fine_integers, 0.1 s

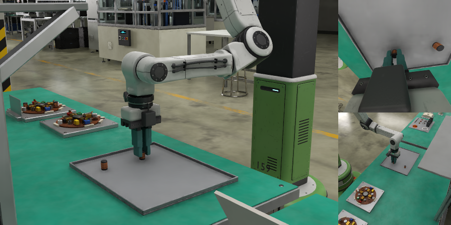R 654 109 29, 0 0 -100, 100 -2 0, 14. Base. Camera 1264 1003 411, -60 -76 -25, -78 62 -1
65391,10941,2864,22446,21971,-19,1434,0,0,0

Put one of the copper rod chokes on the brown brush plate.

65403,10947,3732,22434,21985,2,0,7,-5,-2
